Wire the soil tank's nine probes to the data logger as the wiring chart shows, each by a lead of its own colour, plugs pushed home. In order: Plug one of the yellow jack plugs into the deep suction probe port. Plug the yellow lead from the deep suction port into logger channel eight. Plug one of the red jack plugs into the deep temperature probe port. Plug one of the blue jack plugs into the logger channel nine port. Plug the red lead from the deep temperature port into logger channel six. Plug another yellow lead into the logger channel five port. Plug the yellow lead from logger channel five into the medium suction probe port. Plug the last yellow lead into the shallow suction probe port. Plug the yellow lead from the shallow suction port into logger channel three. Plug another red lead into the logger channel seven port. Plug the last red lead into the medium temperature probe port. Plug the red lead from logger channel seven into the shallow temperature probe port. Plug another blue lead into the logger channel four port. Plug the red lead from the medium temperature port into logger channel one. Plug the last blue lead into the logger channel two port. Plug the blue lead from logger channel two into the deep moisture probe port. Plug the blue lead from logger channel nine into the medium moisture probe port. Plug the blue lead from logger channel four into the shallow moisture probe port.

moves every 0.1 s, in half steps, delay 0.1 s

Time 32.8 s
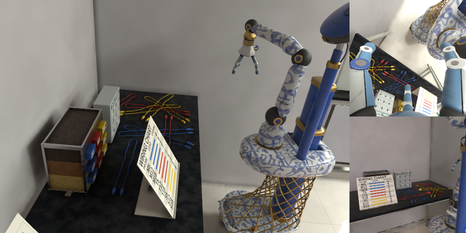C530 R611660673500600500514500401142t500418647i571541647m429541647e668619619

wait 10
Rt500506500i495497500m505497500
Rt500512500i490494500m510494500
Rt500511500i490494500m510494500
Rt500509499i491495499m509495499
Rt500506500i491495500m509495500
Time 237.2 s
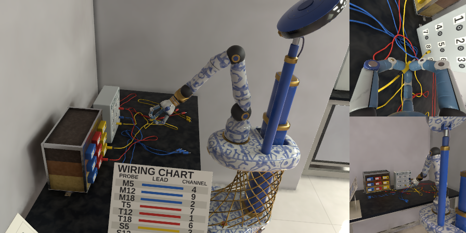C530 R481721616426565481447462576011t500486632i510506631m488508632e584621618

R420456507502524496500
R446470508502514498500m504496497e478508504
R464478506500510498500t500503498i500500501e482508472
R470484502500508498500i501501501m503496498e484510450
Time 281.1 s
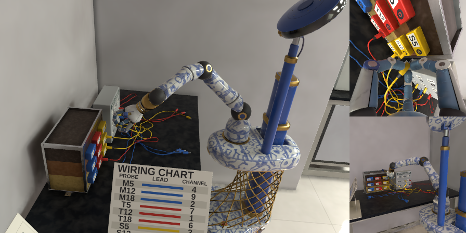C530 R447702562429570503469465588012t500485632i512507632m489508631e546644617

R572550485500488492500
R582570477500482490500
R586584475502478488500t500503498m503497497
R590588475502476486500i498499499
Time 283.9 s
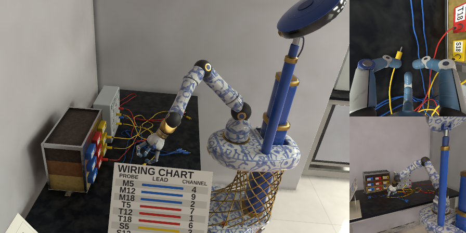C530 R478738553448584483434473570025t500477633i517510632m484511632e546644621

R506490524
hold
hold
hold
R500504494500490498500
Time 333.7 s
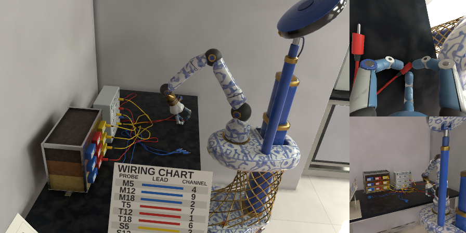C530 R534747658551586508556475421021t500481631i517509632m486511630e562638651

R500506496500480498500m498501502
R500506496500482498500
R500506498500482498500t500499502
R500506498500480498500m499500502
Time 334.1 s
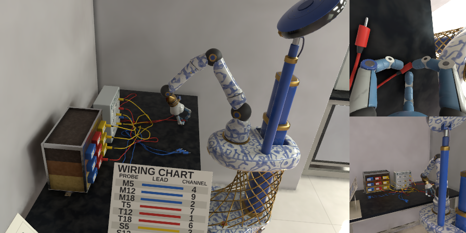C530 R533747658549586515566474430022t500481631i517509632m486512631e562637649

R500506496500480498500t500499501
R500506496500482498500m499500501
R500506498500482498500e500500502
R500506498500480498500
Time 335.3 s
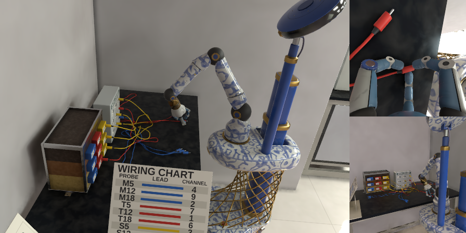C530 R533747658540586531587474459021t500482631i517509632m486511630e564634646

R500504498500480498500m499501501
R500504498500482498500
R502504498500482498500t500499500
R502504498502482498500
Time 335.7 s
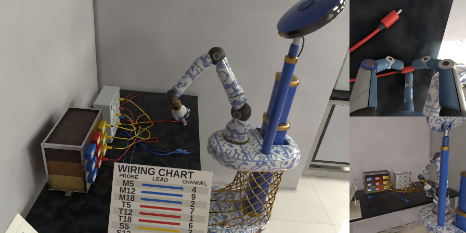C530 R533747658536586536592474470021t500482631i517509632m486511631e566633645

R502504496502482498500
R500504496500480498500
R500504498500480498500t500500501
R502504498500482498500m499500501
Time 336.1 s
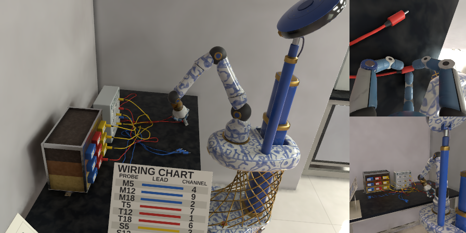C530 R533747658531586541595474482021t500482631i517509632m486511631e567632643

R502504498500482498500m500500501
R502504498500480498500
R500504498500480498500
R502504498500482498500
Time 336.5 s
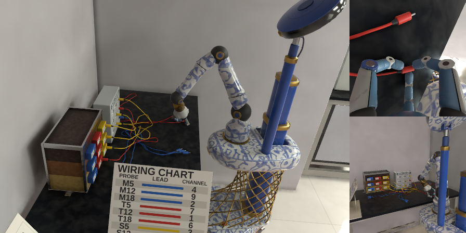C530 R533747658525586544597474495021t500482631i517509632m486512631e569630642

R502504498500482500500
R502504498502482498500
R500504498502480498500t500499500m499500500
R500504498500480498500
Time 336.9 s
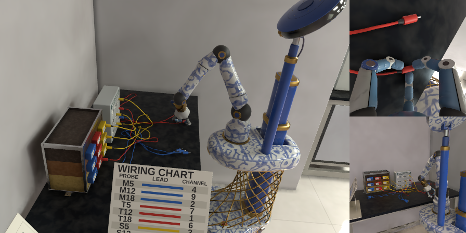C530 R533747658519586547596475507020t500483631i517509632m487512631e570629641

R502504500500482498500
R502504500500482498500m499500500
R502504498502482498500
R502504498502482498500
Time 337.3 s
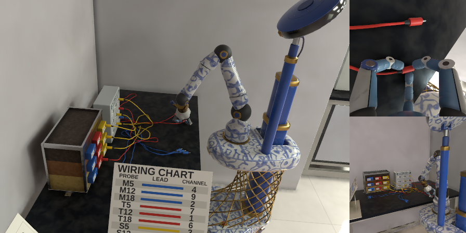C530 R533747658513586549595475520021t500482630i517509632m486512631e572628639

R502504500500480498500t500498501
R502504500500480498500
R502504498502482498500m500499500
R502504498502482498500
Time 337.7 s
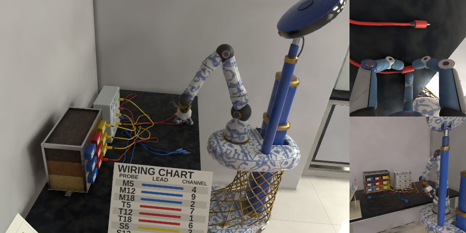C530 R533747658506586551591475532021t500482630i517509632m486512631e575626638

R502504500500482498500
R502504500500480498500e508498504
R502504498502480498500
R502504498502482498500
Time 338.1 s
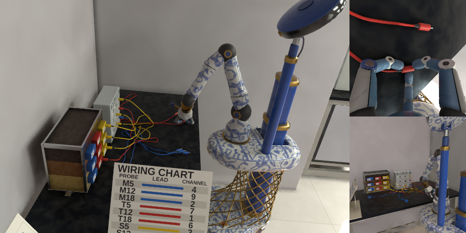C530 R533747658500586551587475543021t500482631i517509632m486511631e577625637

R502504498502482498500
R502504500502480498500t500499502
R502504500500480498500
R502504500500482498500
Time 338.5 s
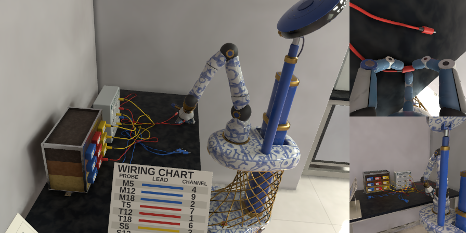C530 R533747658493586551580475554021t500482631i517509632m486511631e580624636

R502504500502482498500t500499501m500501500
R502504500502482498500
R504504500502482498500
R502504500502484498500
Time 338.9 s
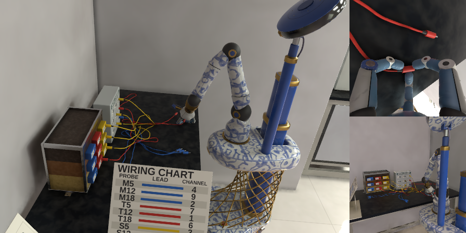C530 R533747658486586549572475565021t500482631i517509632m486512631e583623634

R500504500502486498500
R500504500502490496500
R500504500502492496500m501499500
R498504500
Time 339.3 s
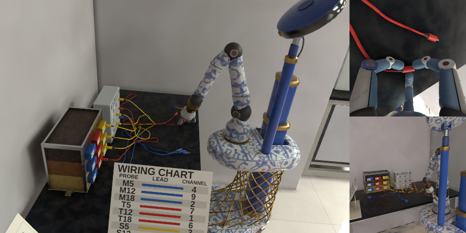C530 R532747658482586548567475570021t500483631i517509632m486512631e584622634

R498504500502496498500t500498501
R498504500502494498500
hold
R498502500502496498500
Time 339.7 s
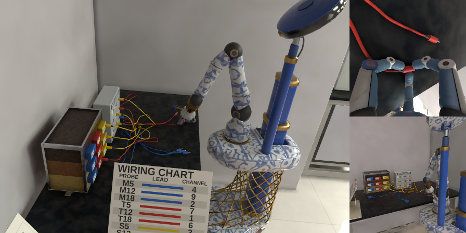C530 R532747658481586547564475572020t500483630i517509632m486512631e584622634

R498502500502494496500t500497501
Rm501499499
Rt500496502
hold
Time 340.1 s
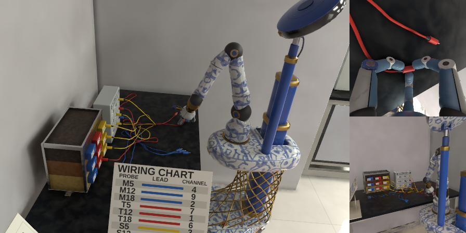C530 R532747658481586547562474574020t500483630i517509632m486511631e585622634

hold
hold
Rt500496502
R498504498
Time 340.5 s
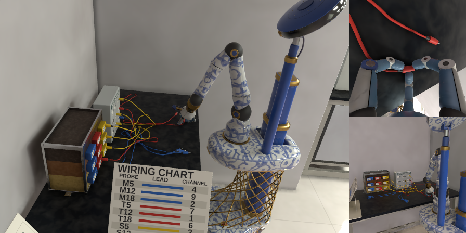C530 R532747658481586547562474574020t500483630i517509632m486511631e585622634

R496504498502498500500
R496502498502496498500
R496502500502494498500
hold
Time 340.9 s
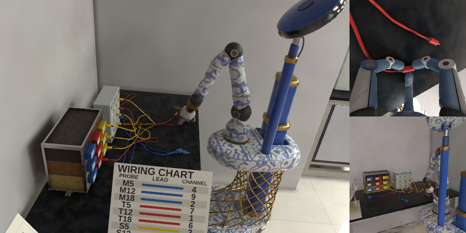C530 R531747658480586546561474575020t500483630i517509632m487511630e585622634

R496502500502496498500t500496503
R496502500502496498500
R496502500500494498500
Rt500496502
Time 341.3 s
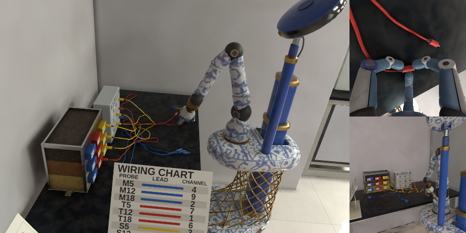C530 R531747658479586546558474577021t500482631i517509632m487511630e585622634

R496504500502496498500m499500500
R496502500502496498500
R496502500502496498500
R496502500502496498500
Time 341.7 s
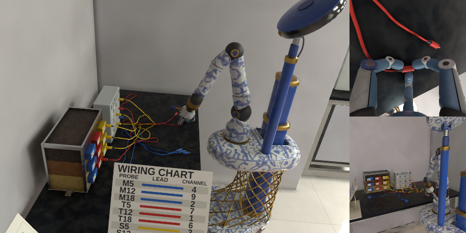C530 R530747658478587545556474579021t500481631i517509632m486511630e586622634

R496502500502496498500t500497502m501500500
R494502500502494498500
R494502500502494498500
R494502500502494500500
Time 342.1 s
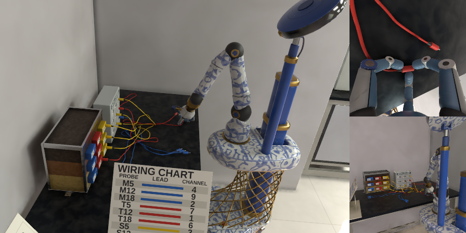C530 R530747658477587544553473580021t500481631i517509632m486511630e586622634

R494502500502494500500t500498502
R496502500502494498500
R496502500502494498500
R496502502500494498500
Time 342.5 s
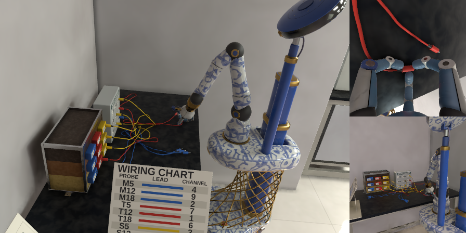C530 R529746658476587543549473583021t500482632i517509632m486511630e586622634

R496502502500494498500
R494502500502494498500t500498501
R494502500502494498500
R494502502502492498500
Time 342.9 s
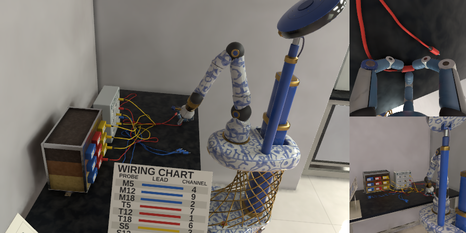C530 R528746658475587542546473585021t500482632i517509632m486511630e586622634

R496500502502492498500
R496500500502494500500
R496500500502494500500
R496500502502494498500
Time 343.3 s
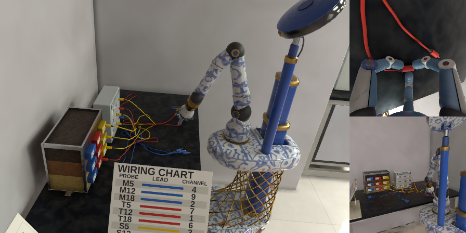C530 R528746658473587540541473587021t500482632i517509632m486511630e587621634

R496500502500494498500
R496500502500494498500t500499500
R496500500502494500500
R496500500502494500500
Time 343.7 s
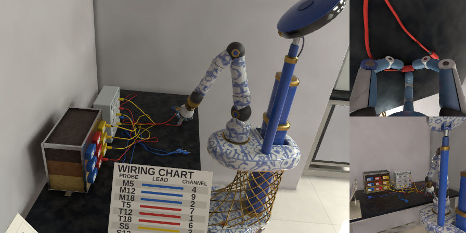C530 R527746659472588539537473589021t500481632i517509632m486511630e587621634

R496500500500494498500
R496500502500492498500
R496500502502492500500
R498500500502492500500
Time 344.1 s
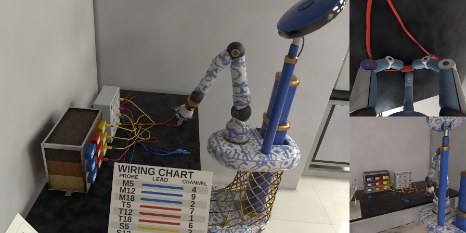C530 R526746659470588537532472591021t500481632i517509632m486511630e587621634

R498500500500492498500t500501500
R496500502500488498500
R494498502500486498500
R496498502500488498500
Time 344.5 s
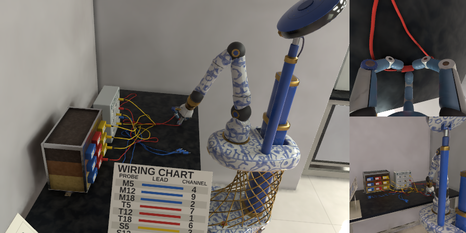C530 R526746659469588535525472593021t500482632i517509632m486511630e588621634

hold
hold
Rt500501499
hold
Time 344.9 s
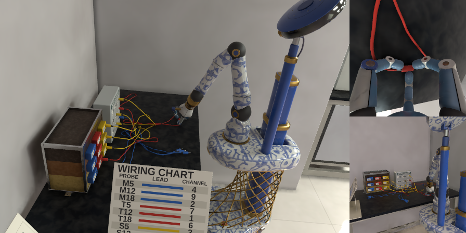C530 R525746659468589534521472594021t500482632i517509632m486511630e588621634

hold
hold
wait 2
R502496500
R506480494500504502500
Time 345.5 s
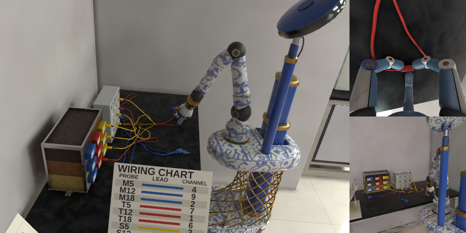C530 R525746659468589534521472594021t500482631i517509632m486511630e589621633

R508464490502510502500
R506468488502524502500t500500499
R500486490500540502500m499500500
R496496492498552502500t500498501m498500501
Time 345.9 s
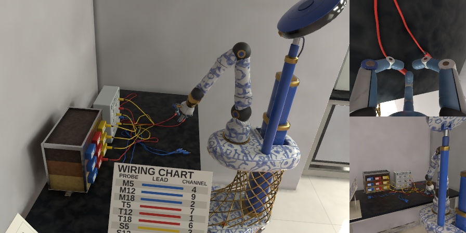C530 R527740657473588540538472588020t500482630i517509632m487511630e592620628

R496498492500556502500i501501501m497499502
R498498490500558502500t500498502m497499502
R498496492500558502500e458514526
R498496492500558502500
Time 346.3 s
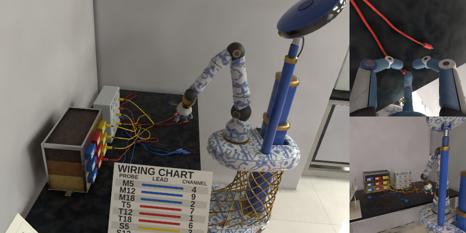C530 R527740655488588547568473569023t500480632i518510633m484510632e587621631

R496498492502560502500m499500500
R496498492502558502500
R498498494502556502500
R498498494500558502500
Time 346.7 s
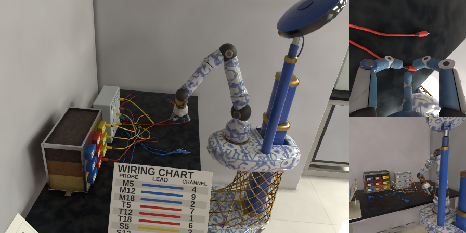C530 R527739653511587548592473528025t500480633i518510633m483510632e576626636

R498498494500558500500
R498498496502558500500
R498498494502558500500
R498498494502558502500
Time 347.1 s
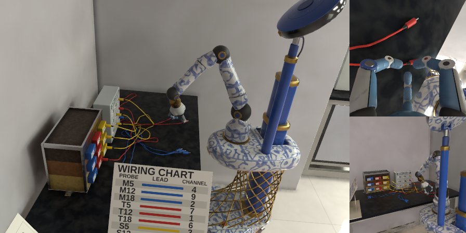C530 R527739652530587540595473486025t500480633i518510633m483510632e568630639

R498496496502558502500
R500496496502558500500
R500498496500556500500
R500498494500558500500
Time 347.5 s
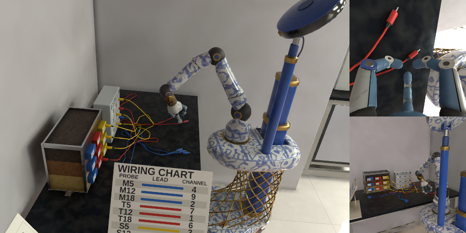C530 R527738650544586525581474448025t500480633i518510633m483510632e563633642

R500498496502558500500
R500498496502552500500
R502498496500546500500
R502498498500536500500
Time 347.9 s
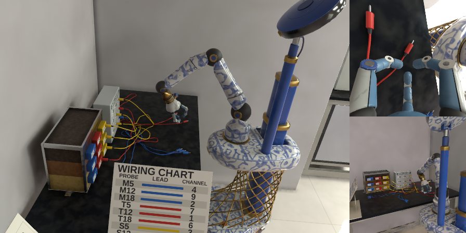C530 R527737648551586507554474420025t500480633i518510633m483510632e561635644

R500500500500526498500
R500500500500514500500
hold
hold
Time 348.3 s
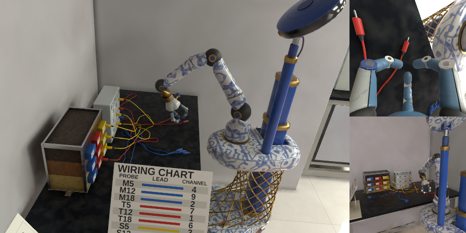C530 R527737648552586501544474414025t500480633i518510633m483510632e561636645

hold
R504504504500488498500
R510506508500478498500
R514508510500470500500
